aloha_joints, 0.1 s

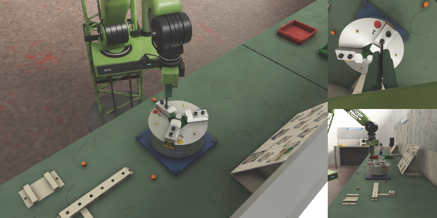R joints -9 21 108 0 51 112, 731 100 186, 1 0 -100, -97 24 -1, 6. Torso joints 567. Base. Camera 1393 -103 838, -67 19 -72, 25 97 2
[-0.148, 0.361, 1.879, 0.001, 0.895, 1.960, 0.05, 0.567, 0.000, 0.000, 0.000]

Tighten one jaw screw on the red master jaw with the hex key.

[-0.147, 0.363, 1.879, -0.001, 0.894, 2.196, 0.00, 0.567, 0.000, 0.000, 0.000]
